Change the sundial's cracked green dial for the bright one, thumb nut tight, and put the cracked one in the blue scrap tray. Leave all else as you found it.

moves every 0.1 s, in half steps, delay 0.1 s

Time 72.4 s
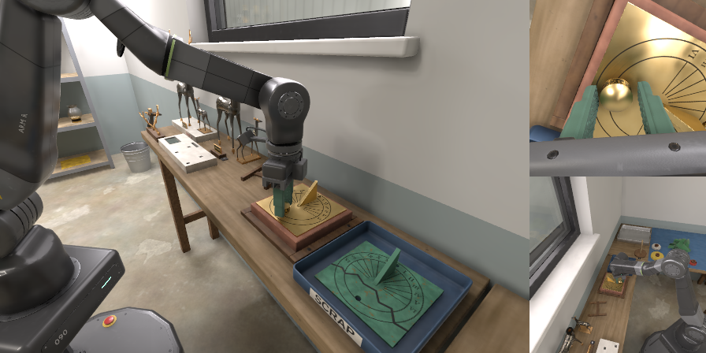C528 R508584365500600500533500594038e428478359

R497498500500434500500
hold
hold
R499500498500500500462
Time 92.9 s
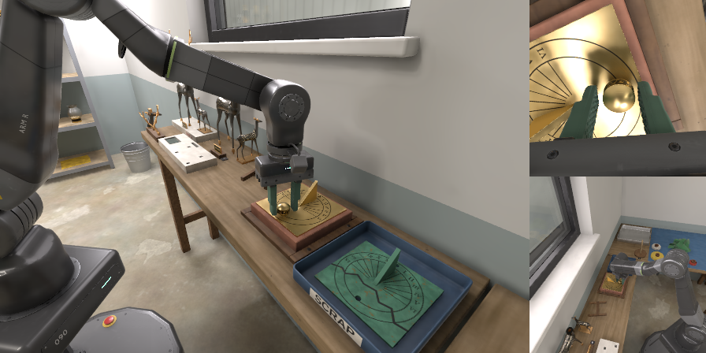C528 R508585364500600500408500461038e429479359

R497498500502388499500
R499498498502388499500
R499500498500390500500
R497500500500390500500
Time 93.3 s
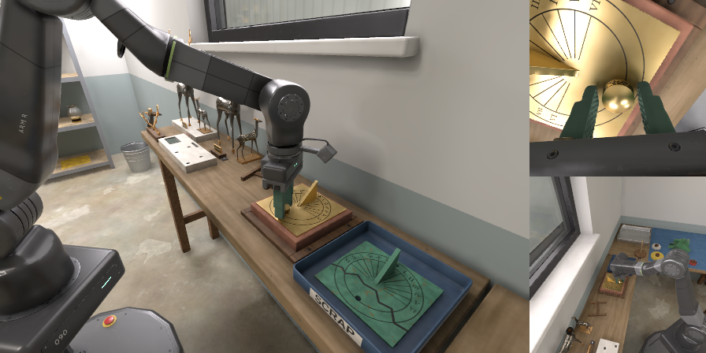C528 R508585364500600500467500406038e428478359

R497498500500390500500
R499498498500390500500
R499498498500390500500
R499498498500390500500
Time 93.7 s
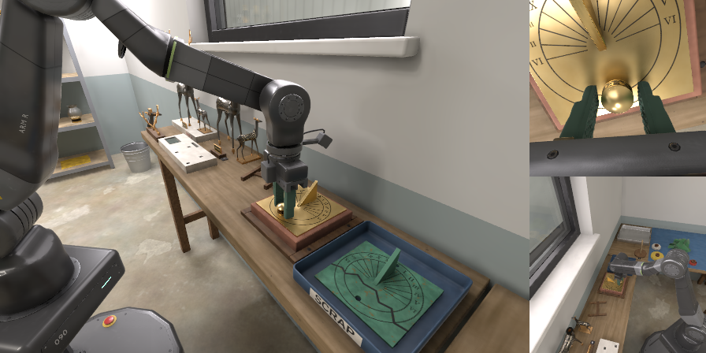C528 R508585364500600500548500412038e429479359

R497498500500388500500
R497498500502388499500
R499498498502390499500
R499498498499390498500
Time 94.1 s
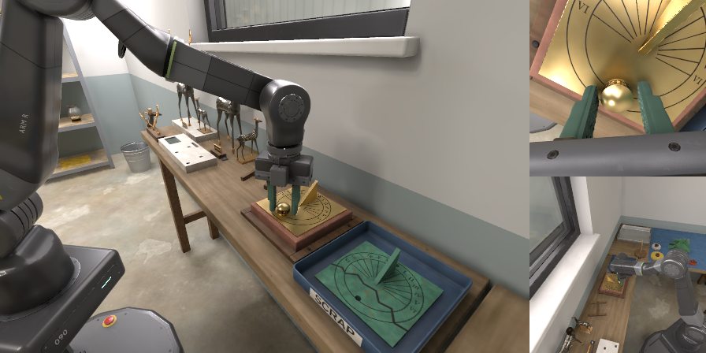C528 R508585364500600501597501477038e429478359

R497498500499390498500
R497498500500390500500
R499498498500396500500
R499500498500436500500
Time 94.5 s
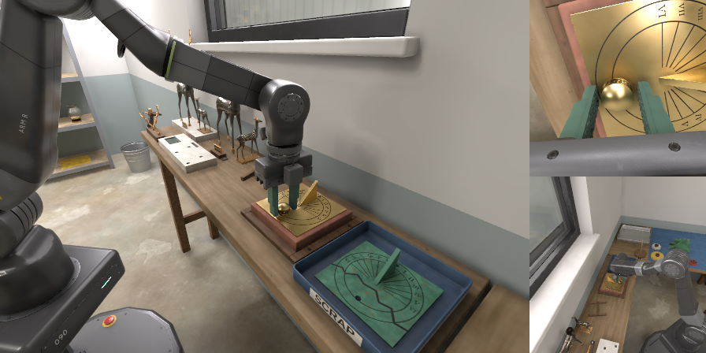C528 R508585364500600500583500555038e428478359

R497498500500478500500
R497498500
R499498498500500500462
hold
hold
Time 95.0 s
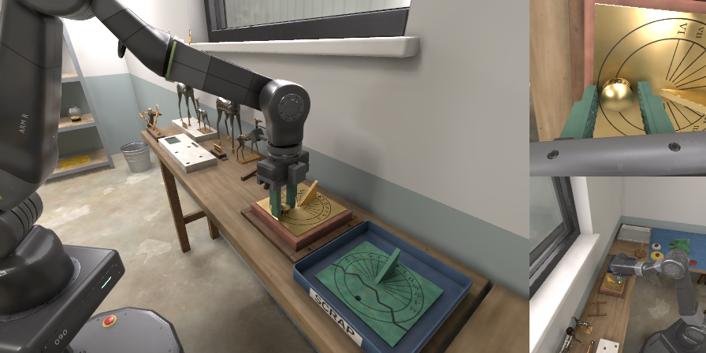C528 R508585364500600500571500570038e429478359

hold
R498498501
hold
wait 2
R498498501502546499500
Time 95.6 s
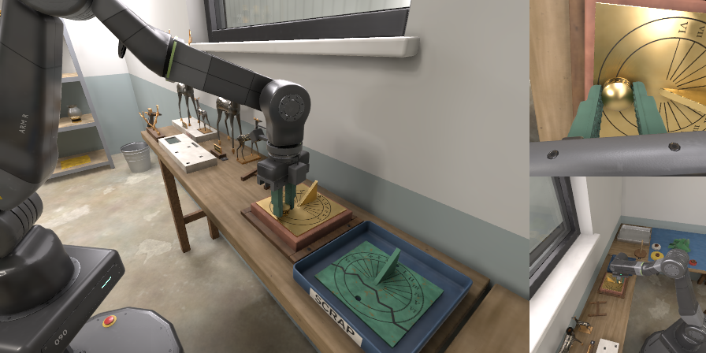C528 R508585364499600500571501570028e429479360

R498498501502592499500
R498498501502610499500
R498498501502612499500
R500498500499612498500
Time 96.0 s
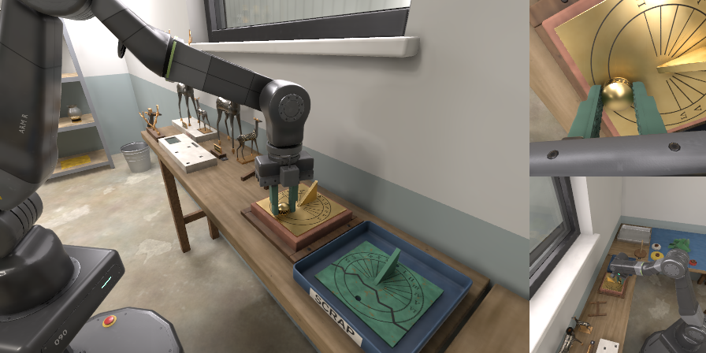C528 R508585364499600500599501513028e429478359

R500498500499612498500
R501498502499612498500
R501498502500612497500
R501498502500612497500
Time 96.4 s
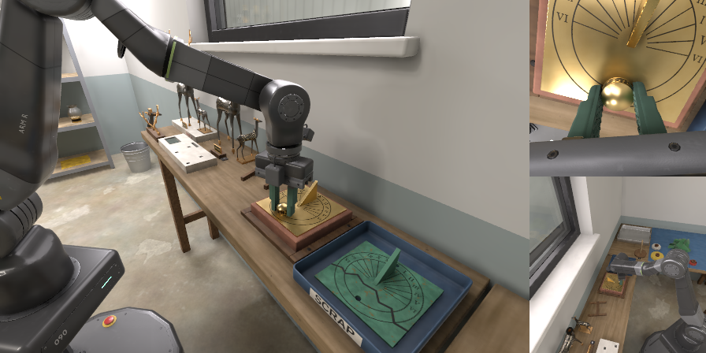C528 R507585364499600500576501436028e429479359

R503498500499612498500
R503498500499612498500
R502498499499612498500
R502498499499612498500
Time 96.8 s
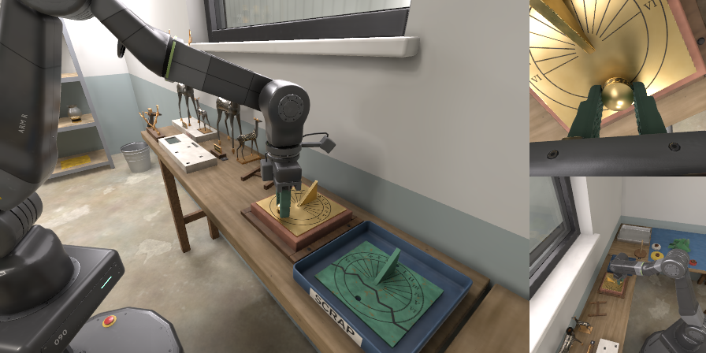C528 R507585364499600500504501400028e429479359

R502498499499610498500
R503498498499610498500
R503498498497612500500
R502498496497612500500
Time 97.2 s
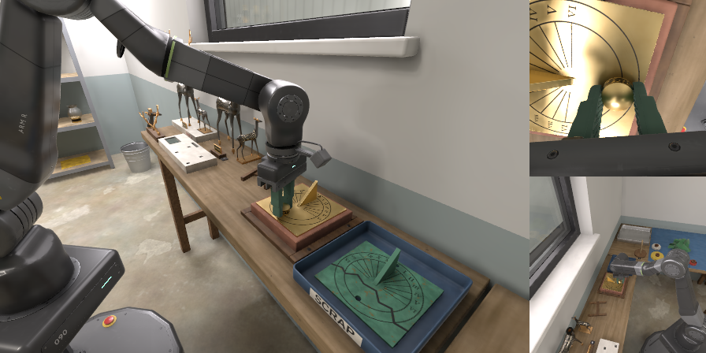C528 R507585365500600501429500430028e428478359

R500498497498612501500
R500498497498612501500
R500498497498612501500
R499498496498612501500
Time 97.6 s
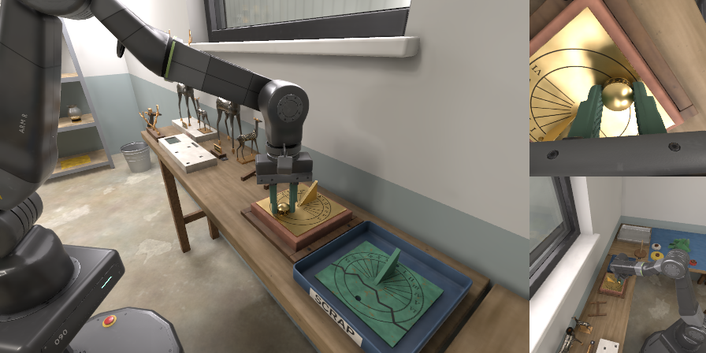C528 R508585365500600500400500505028e428478359

R499498496500614500500
R499498498502614499500
R500498500500606500500
R499498498500568500500
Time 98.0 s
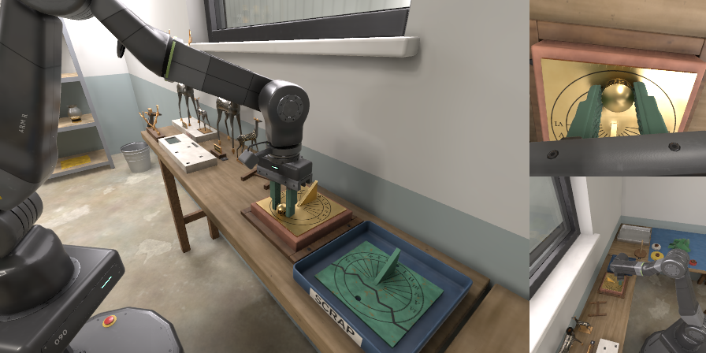C528 R508585364500600500436500577029e428478359

hold
R499498498500506500500
hold
R499498498500502500515
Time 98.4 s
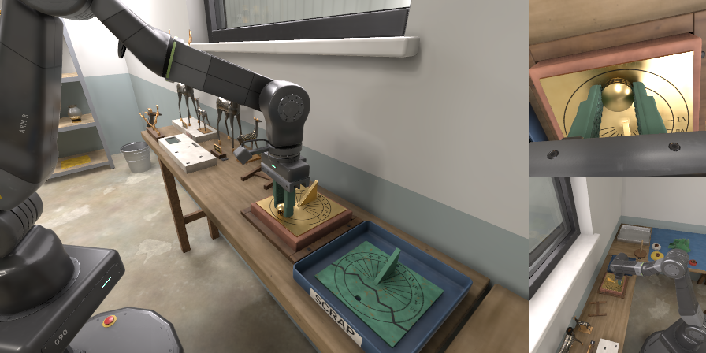C528 R508585365500600500452500588028e429479359

hold
hold
hold
hold
hold
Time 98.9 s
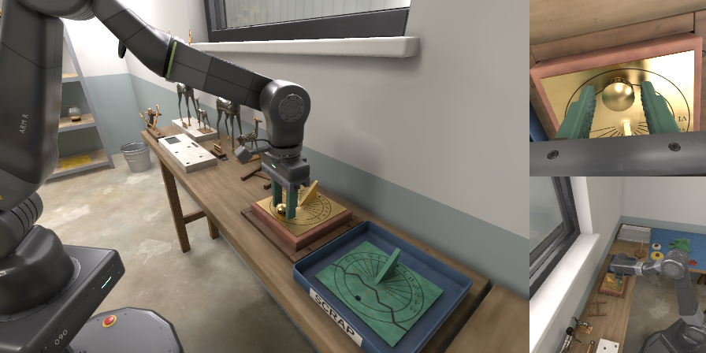C528 R508585364500600500452500588043e429479359

R497494500
R496464498
R493434497500500497500
R488426497506500484500
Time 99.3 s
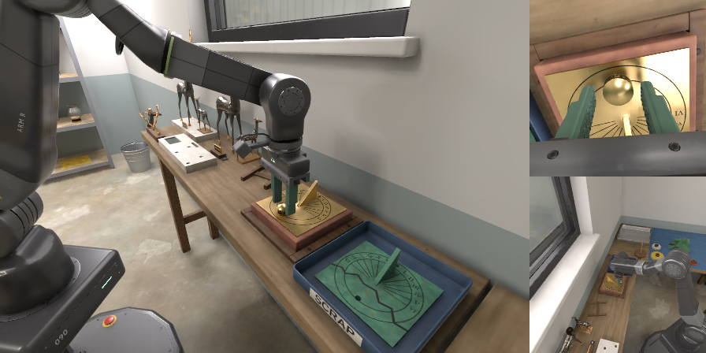C528 R508580364500600500453500588043e427478359

R484436494508500470500
R480438492509500464500
R478438494510500463500
R478436494510500463500
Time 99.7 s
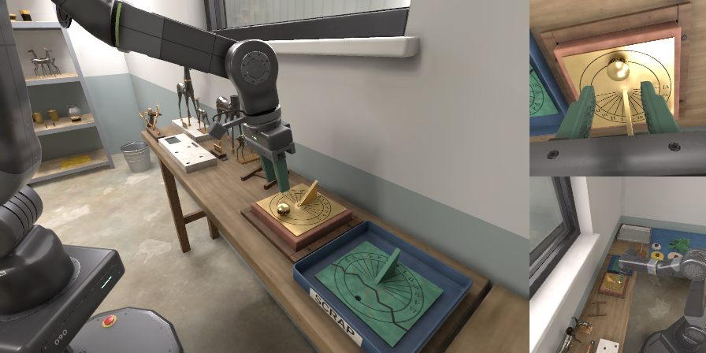C528 R504566363522597506453505588043e411469355

R478438494510500466500
R479446495508500470500
R484456494507500475500
R490474497505500486500
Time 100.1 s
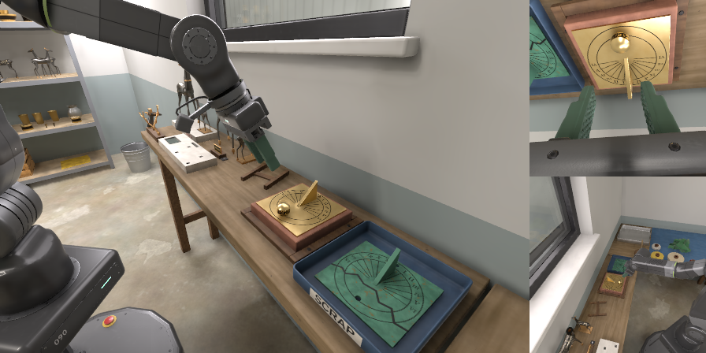C528 R500553362545589512455511589043e392463349

hold
hold
hold
hold
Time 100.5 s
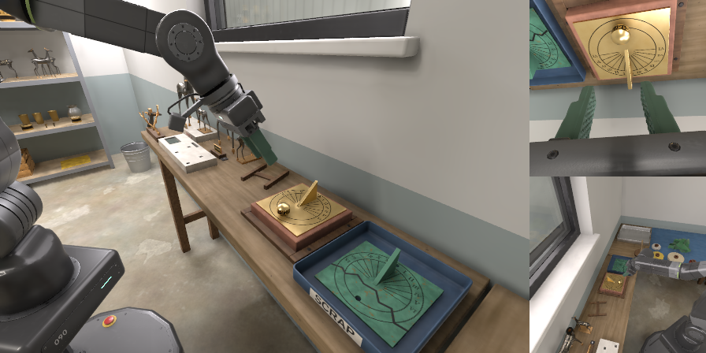C528 R499551362548587514456511589043e387462348

hold
hold
hold
hold
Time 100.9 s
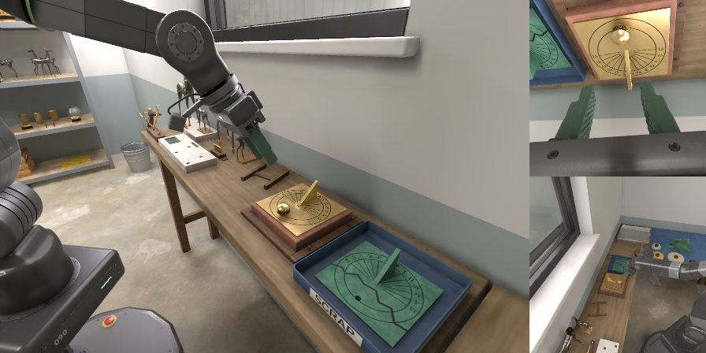C528 R499551362548587513455511589043e387462348

hold
hold
hold
hold
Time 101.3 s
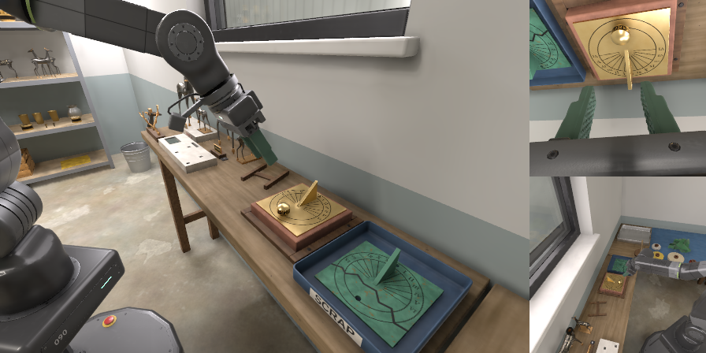C528 R499551362548587513455511589043e387462348

done
